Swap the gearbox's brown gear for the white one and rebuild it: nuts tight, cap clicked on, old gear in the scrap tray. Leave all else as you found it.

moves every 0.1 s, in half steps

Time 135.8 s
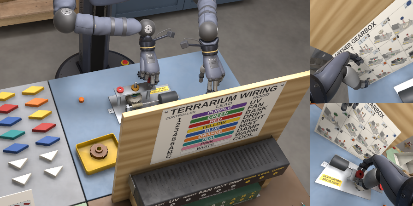C550 R533855577501600500529500404022t515526624i524563625m506563626r490542556l478542551e444801592 L584832555500600500461500592059t515490624i524417626m507417625r490460566l479461559e578800657

R498504500
R500506500
R500506500
R500508500t499511497r500501500
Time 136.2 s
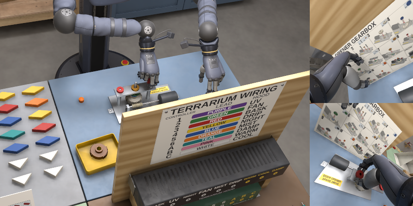C550 R533857577501600500529500404022t515526624i524563625m506563626r490542556l478542551e444801592 L584832555500600500461500592059t515490624i524417626m507417625r490460566l479461559e578800657

R500510500
hold
hold
R500500500
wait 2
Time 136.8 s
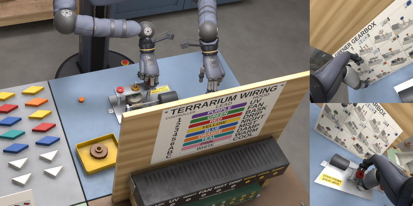C550 R533858577501600500529500404022t514526624i524563625m506563626r490543556l478542551e444802592 L584832555500600500461500592059t515490624i524417626m507417625r490460566l479461559e578800657

R500504500
R500508502500502500500
R500508502500516502500
R498504500500530502500
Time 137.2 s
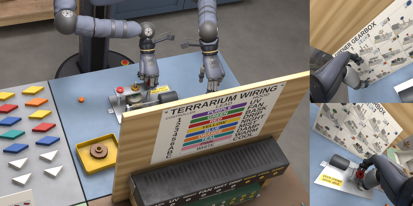C550 R533859577500600500525500403022t514526624i524563625m506563626r490543556l478542551e446803592 L584832555500600500461500592059t515490624i524417626m507417625r490460566l479461559e578800657

R498502500500538500500
R498504502500540500500
R498504502500540500500e533498509
R498502502500538500500t502511498m500493497 Le500498500
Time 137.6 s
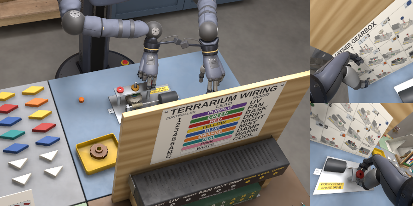C550 R533859577501600500496500400022t513526624i524563625m506563626r490543556l478542551e453803594 L584832555500600500461500592059t515490624i524417626m507417625r490460566l479461559e578801657

R498502502500526502500
hold
hold
hold
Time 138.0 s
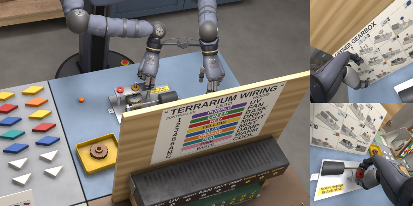C550 R533859577500600499485499401022t515526624i524563625m506563625r490543556l478542551e456802595 L584832555500600500461500592059t515490624i524417626m507417625r490460566l479461559e578800657

Rt500509498i499496499m500494498
Rt500503499i499499499m500498499
Rt500499500i500501500m500501500
Rt500498500i500502500m500502500
Rt500497500i500503500m500503500
Rt500496500i500504500m500504500
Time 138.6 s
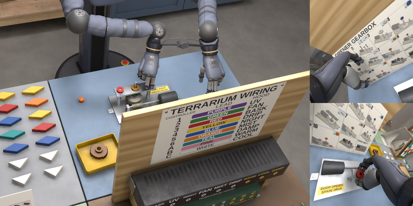C550 R532859577500600500485500401027t514524624i524565625m506566625r490543556l478542551e456803595 L584832555500600500461500592059t515490624i524417626m507417625r490460566l479461559e578800657

Rt500494500i500509500m500508500r500498503l500499501
Rt501497500m500507500r500498506l501498505
Rr500498506l500498504
Rr500500503l501498504
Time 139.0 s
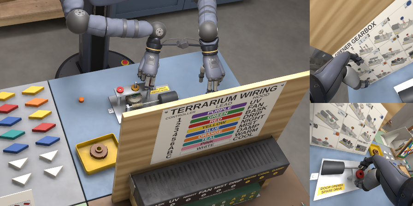C550 R532859577500600500485500401039t515520624i524574625m506574625r490540561l478540555e456803595 L584832555500600500461500592059t515490624i524417626m507417625r490460566l479461559e578800657

R503500497r500500502l500499504
R515498479r500500502
R526498459r500500502l500501503
R514498448r500500502l501500502
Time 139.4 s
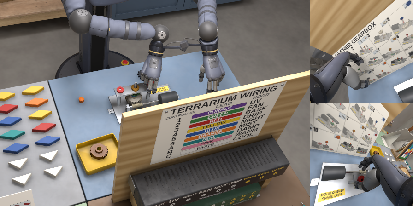C550 R536859572500600500485500401044t515515625i524574625m506574625r490540564l478539559e458803595 L584832556500600500461500592059t515490624i524417626m507417625r490460566l479461559e578800657

R488498444r500500502
R463500463t499507500r500500502
R446500492t496507499
R455502527t493504500
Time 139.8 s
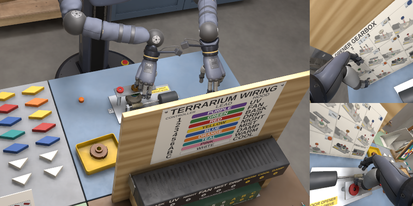C550 R530859566500600500485500401035t520524624i524574625m506574625r490540566l479539560e453803594 L584832555500600500461500592059t515490624i524417626m507417625r490460566l479461559e578800657

R478502553t492498500
R513502554t495495501
R540502540t498492501
R548502506t501493501
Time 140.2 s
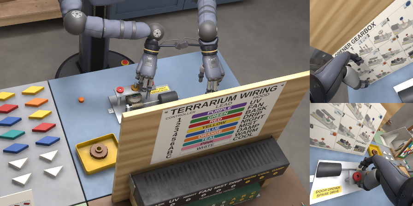C550 R530859575500600499485499401037t507522624i524574625m506574625r490540566l479539560e454804594 L583832555500600500461500592059t515490624i524417626m507417625r490460566l479461559e578800657

R542500474t506495501e538496512
R517500452t509500500
R489502446t509507500
R463502465t504511499
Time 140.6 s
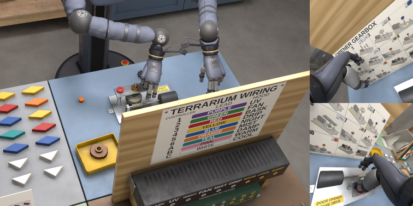C550 R535859567500600500485500401046t520513625i524574625m506574625r490540566l479539560e458804595 L584832556500600500461500592059t515490624i524417626m507417625r490460566l479461559e578800657

R447502490t499512499
R454502525t493508499
R476502552t491500500
R510502556t492495501e516498503
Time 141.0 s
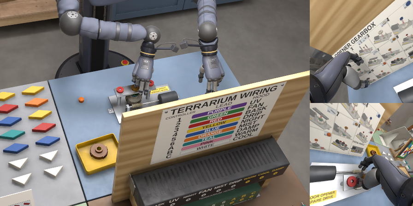C550 R527859571500600499484499401029t514530622i524574625m506574625r490540566l479539560e450804593 L583832555500600500461500592059t515490624i524417626m507417625r490460566l479461559e578800657

R540504542t496490502e541498511
R551504509t500489502e544498514
R546502477t507490502
R520500453t511498501 L504500499
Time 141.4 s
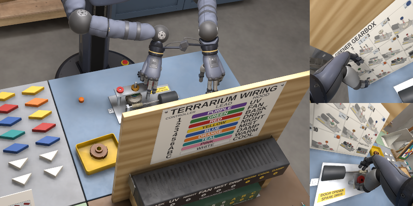C550 R536859572500600500486500401048t510511625i524574625m506574625r490540566l479539560e458804595 L584832556500600500461500592059t515490624i524417626m507417625r490460566l479461559e578800657

R489502446t510505500 L498502498
R461502463t505509500
R447500490t500511499
R456500525t493508499
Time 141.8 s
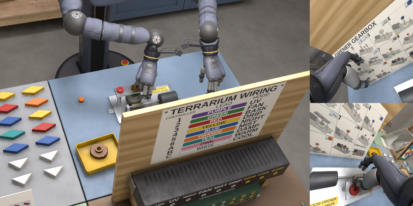C550 R529859566500600499484499401035t524524624i524574625m506574625r490540566l479539560e453804594 L584832555500600500461500592059t515490624i524417626m507417625r490460566l479461559e578800657

R474502552t491501500
R510504556t491494501e516500503
R540504543t494489502e541498511 L503498503
R551504511t499487502e544498514
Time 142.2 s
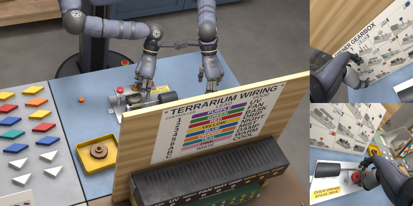C550 R531859575500600500485500401037t506522623i524574625m506574625r490540566l479539560e454804594 L583832555500600500461500592059t515490624i524417626m507417625r490460566l479461559e578800657

R549504480t507489502 L506502501
R522500454t510497501
R489500446t509504501
R461500465t505508500 L495500497
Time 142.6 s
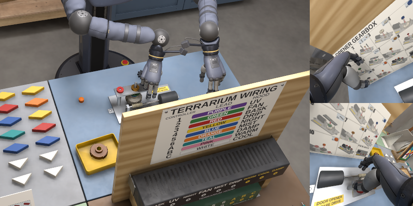C550 R535860567500600500485500401049t521510625i524574625m506574625r490540566l479539560e458804595 L584832556500600500461500592059t515490624i524417626m507417625r490460566l479461559e578801657

R447500490t500511500
R454502523t493510500
R473504549t491502500 L496498501
R508504557502498500500t488495501e512498503 L498498502
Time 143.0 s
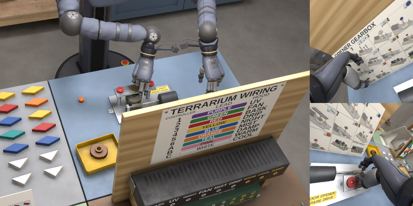C550 R527859569500600499484499401027t520532623i524574625m506574625r490540566l479539560e450804593 L583832555500600500461500592059t515490624i524417626m507417625r490460566l479461559e577801657

R538504549t492488501e539494511 L503498503
R539504535t497484502e537498510 L507500504
R525500526t505486502 L509504504
R510498512t506493501
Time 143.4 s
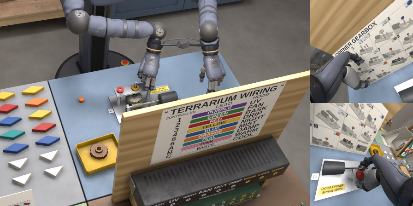C550 R533860577500600500485500401041t511518624i524574625m506574625r490540566l479539560e456804595 L584832556500600500461500592059t515490624i524417626m507417625r490460566l479461559e578800657

R499500504t504500500
Rt503503500 L492498498
hold
R498500500500498500500
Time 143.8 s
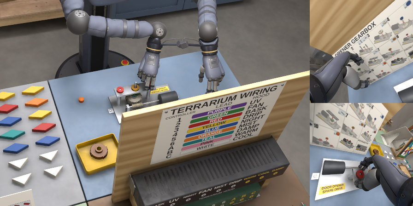C550 R533860578500600500485500401041t515519625i524574625m506574625r490540566l479539560e456804595 L584832555500600500461500592059t515490624i524417626m507417625r490460566l479461559e578800657

R479500485500486500500
R465500474500472500500t500501500
R507500479500464500500
R562500497500462500500
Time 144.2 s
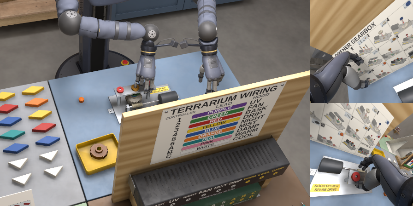C550 R530860574500600500502500400041t512518625i524574625m506574625r490540566l479539560e449804593 L583832555500600500461500592059t515490624i524417626m507417625r490460566l479461559e578800657

R560500534500464500500
R518500557498464500500t507506500e486490497
R458500534498464500500
R420498491500464498500t501501500
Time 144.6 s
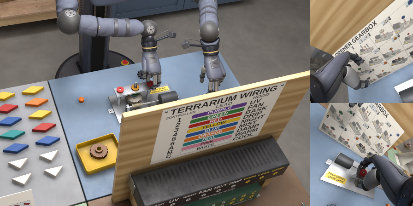C550 R532860581500600499533499406042t516520624i524575625m507579626r490540566l479539560e447802592 L584832556500600500461500592059t515490624i524417626m507417625r490460566l479461559e578800657

R446500455502464498500
R500502443502464500500i498496500m500497499
R552500479500464500500m500499500
R573500530500464500500e546500504
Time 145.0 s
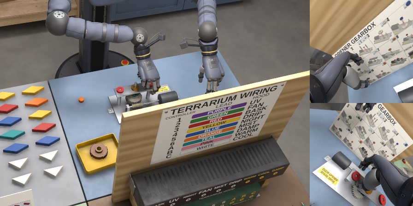C550 R534860574500600500557500418042t509517624i523574625m506574625r490540566l479539560e438804591 L584832555500600500461500592059t515490624i524417626m507417625r490460566l479461559e578800657

R536500559500464500500e514496501
R485498560500462498500t509506500e460494497
R443502506500464500500t502502500
R437500453500464500500
